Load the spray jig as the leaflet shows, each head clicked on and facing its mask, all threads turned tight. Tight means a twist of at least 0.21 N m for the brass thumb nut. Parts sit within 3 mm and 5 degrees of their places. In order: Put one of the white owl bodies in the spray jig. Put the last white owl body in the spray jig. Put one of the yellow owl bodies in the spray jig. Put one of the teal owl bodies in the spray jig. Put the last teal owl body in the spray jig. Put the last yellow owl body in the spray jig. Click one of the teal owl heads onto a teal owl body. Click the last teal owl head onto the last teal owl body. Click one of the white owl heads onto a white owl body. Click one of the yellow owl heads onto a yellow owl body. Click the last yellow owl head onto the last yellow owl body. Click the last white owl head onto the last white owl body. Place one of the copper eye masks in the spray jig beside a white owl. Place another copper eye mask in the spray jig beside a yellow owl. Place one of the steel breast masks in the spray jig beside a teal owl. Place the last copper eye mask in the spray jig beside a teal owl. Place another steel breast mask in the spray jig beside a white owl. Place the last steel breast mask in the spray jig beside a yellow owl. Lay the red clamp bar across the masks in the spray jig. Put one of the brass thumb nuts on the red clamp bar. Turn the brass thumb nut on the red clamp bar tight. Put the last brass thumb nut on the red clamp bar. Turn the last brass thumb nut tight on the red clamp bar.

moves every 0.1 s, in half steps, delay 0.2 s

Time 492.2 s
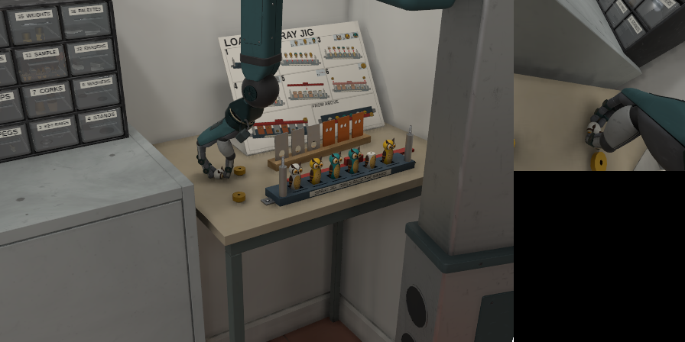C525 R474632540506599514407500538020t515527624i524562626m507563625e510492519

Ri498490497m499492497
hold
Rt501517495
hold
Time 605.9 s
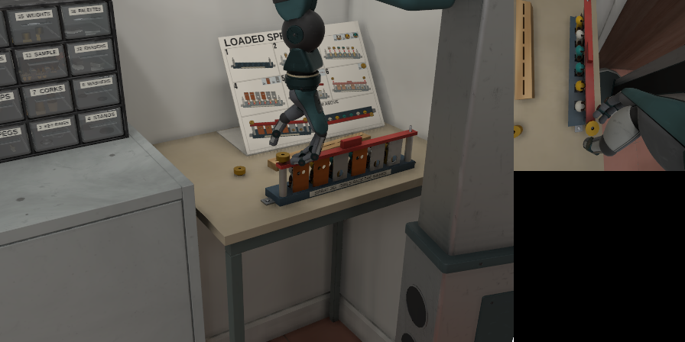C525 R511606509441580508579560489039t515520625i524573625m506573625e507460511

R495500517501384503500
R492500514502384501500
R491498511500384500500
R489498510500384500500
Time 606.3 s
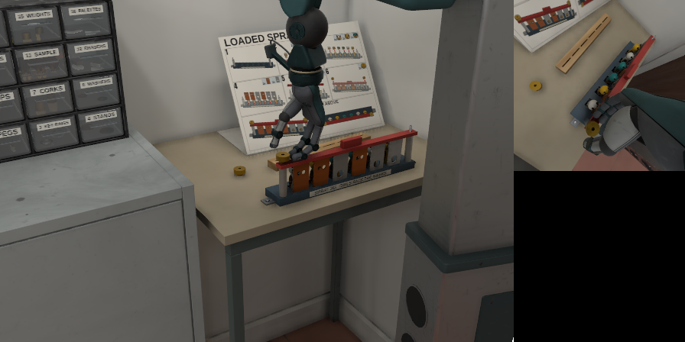C525 R511606511452580463563560550039t515520625i523574625m506573625e512459518

R486500507500384500500
R483500503502386501500
R482500501502386501500
R484500497500384500500
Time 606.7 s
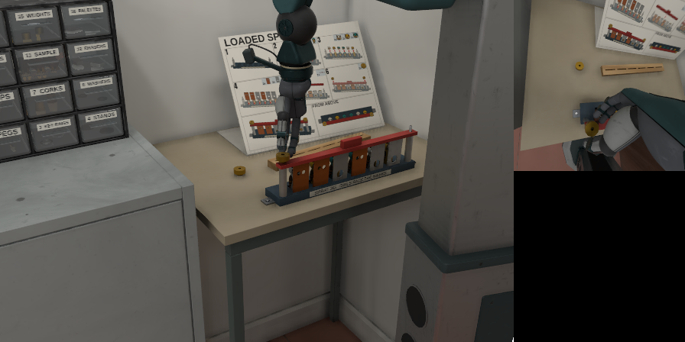C525 R510606511495580440506560580039t515520625i523574625m506573625e513459520

R485500494501384498500
R487500490500386500500
R490500489500386500500
R493498486500384500500
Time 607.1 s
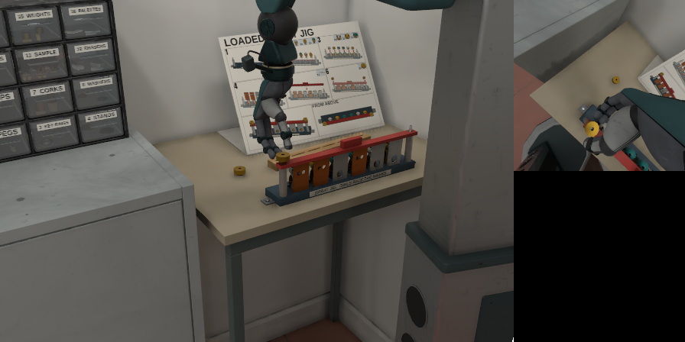C525 R508606511541580456445560558039t515520625i523574625m506573625e511459516

R496498485500386500500
R498500484500386500500
R501500483499384497500
R505500485499384497500
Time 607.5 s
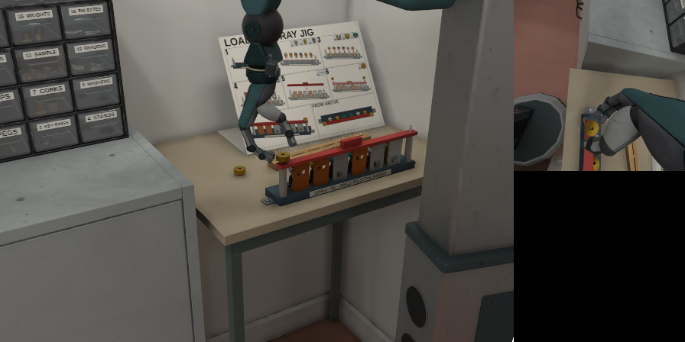C525 R508606510560580501420560499039t515520625i523574625m506573625e507459509

R508500486500386500500
R512500488500386500500
R514500489500386500500
R514500493500386500500
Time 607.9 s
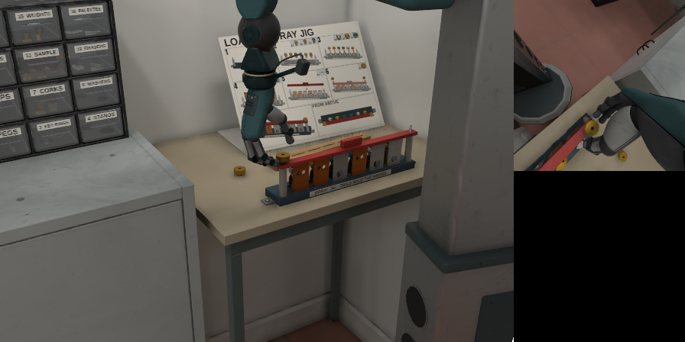C525 R509606508540580545447560440039t515520625i523574625m506573625e504459503

R517500497498384499500
R518500499498384499500
R516500503500386500500
R515500506500386500500
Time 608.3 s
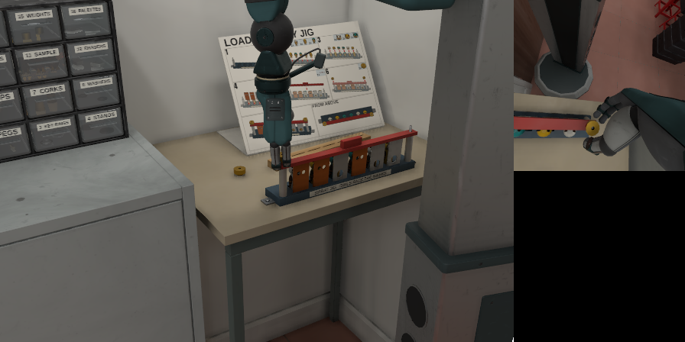C525 R510606508494580560509560420039t515520625i523574625m506573625e503459501

R513498510500390500500
R501498513500416500500
R489500515500448500500
R488500512500476500500
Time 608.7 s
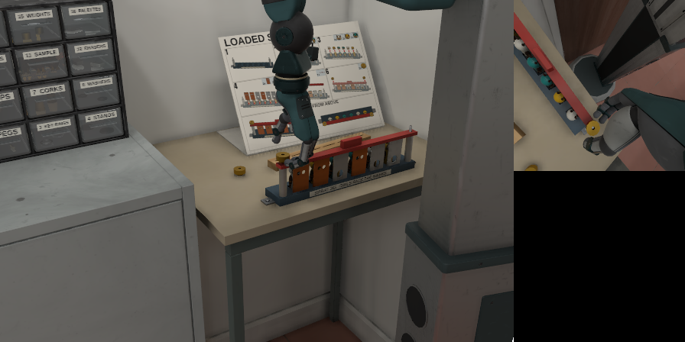C525 R510606509455580540560560447039t515520625i523574625m506573625e505459505

R493500506
Ri500498500
hold
R494502504500508500500i500497500
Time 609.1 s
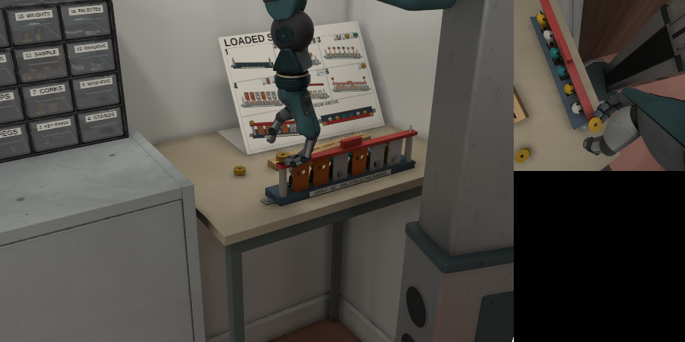C525 R509606510452580535566559453040t515520625i524575625m506575626e505459506

R495502502502548501500m501498500
R493502501502590501500i500496500
R489502500502612501500
R488500501502616501500m500497500
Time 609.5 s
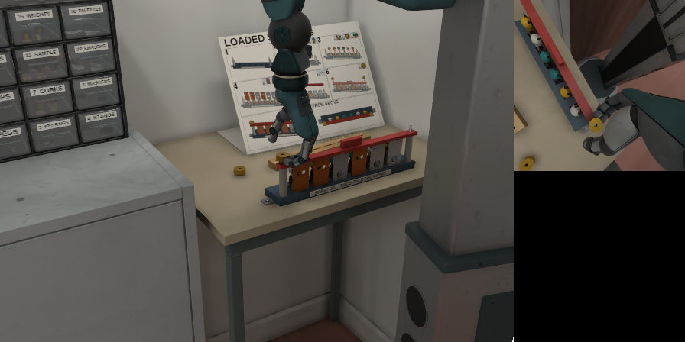C525 R510606510465581548548559435040t515520625i524574625m507575625e504459504

R489500504502618501500
R489502506502618501500m499496499
R490502507502618501500m499495499
R491502509502618501500m499494499
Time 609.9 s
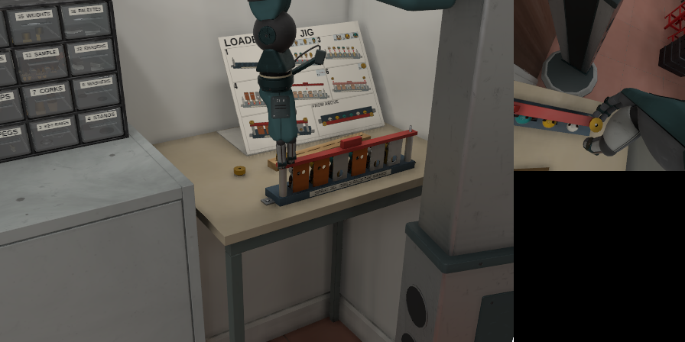C525 R510606510512580559486560421040t515520625i524574626m507576626e504459503

R495502511501618503500
R498502510501620503500m500493499
R500502511501618503500
R502502510500618500500i499496499
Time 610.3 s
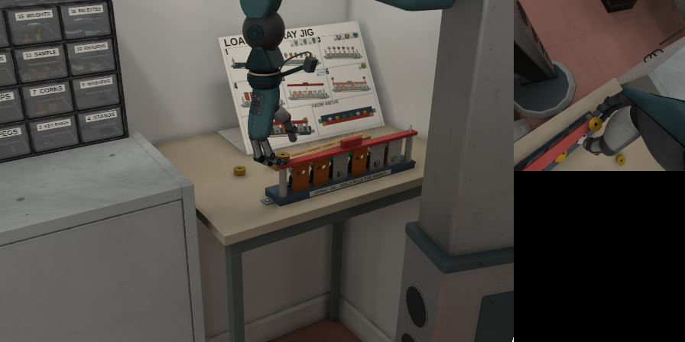C525 R510606510551580532432560458040t515520625i525575626m506575625e506459507

R505500509500618500500m499494499
R508500508500618500500
R509500504500618500500
R510500502500620500500i498496500
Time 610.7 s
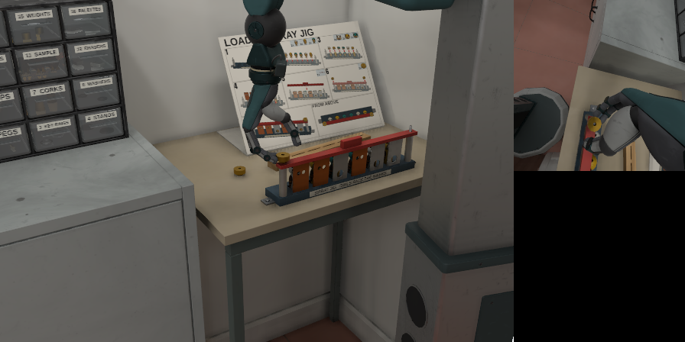C525 R510606510558580484423560521039t515520625i525574625m506573625e509459512

R510500502500618500500
R509500500500618500500
R510500498500618500500i499496499m501497499
R510500498500618500500
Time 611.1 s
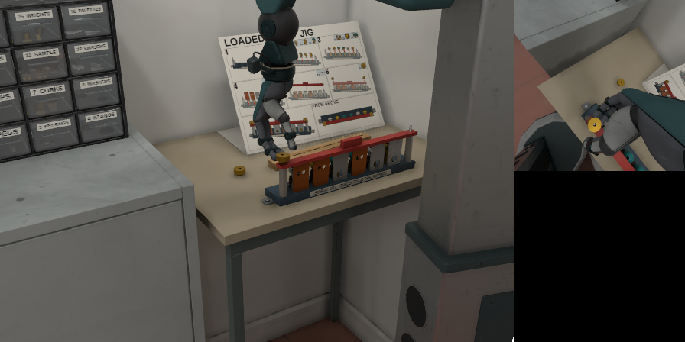C525 R510606509532580450456560567038t515520625i524574626m506572625e511459516

R509500495498618499500
R507500494498618499500m500497500
R508500492498618499500
R506500492500618500500i499498500
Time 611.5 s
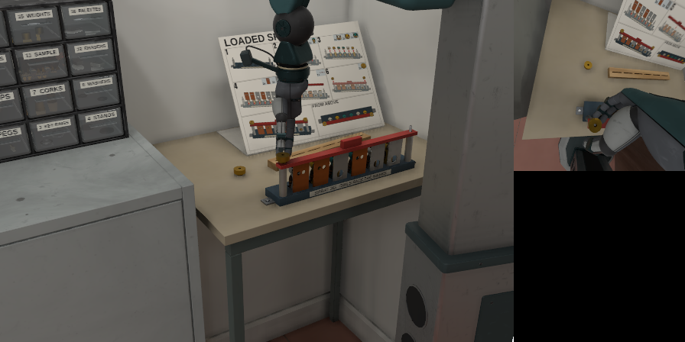C525 R509606509478580444528560575039t515520625i523572625m507574625e512459518

R502502490500618500500
R500502491498618499500i500498500
R497500492498618499500
R497502492500612500500
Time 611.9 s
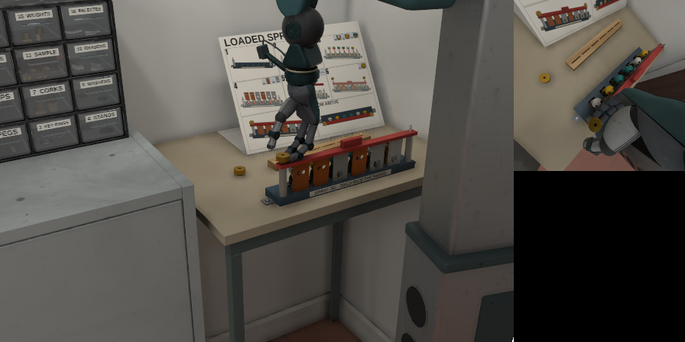C525 R509606510444580478574560530039t515520625i523573625m506574625e510459514

R506502492500586500500m500495499
R514500493500554500500
R513500495500526500500i500499500
Ri500502500m500499500
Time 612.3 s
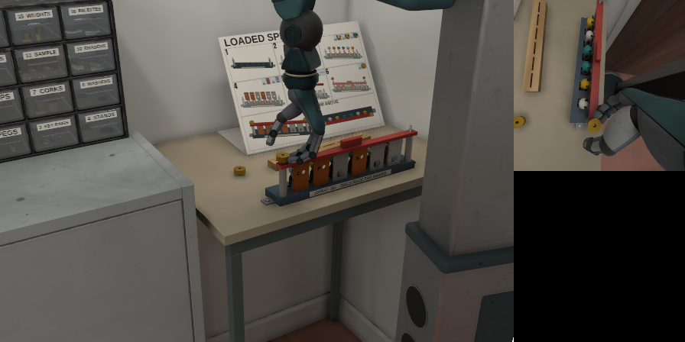C525 R511606509441580514578560482036t515520625i523571625m507571625e507460510

Rm500503500
Rm500504501
R499500502500492500500
R501500507500454500500
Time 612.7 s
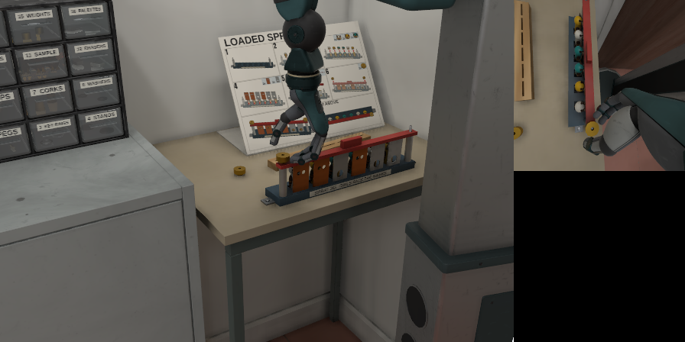C525 R512606509442580516577560479038t515520625i523573625m507572625e507460510

R501500513500412500500
R499500517500390500500
R495500515502386501500
R492500514502384501500
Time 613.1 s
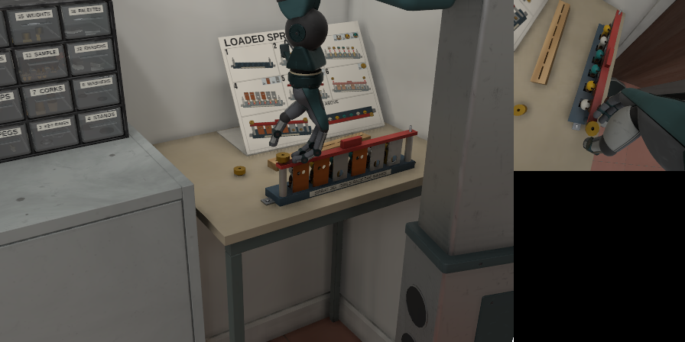C525 R511606510442580485577560520039t515520625i523573625m506573626e510460515

R490500513502384501500
R489500510500386500500
R486500507500384500500
R483498503500384500500
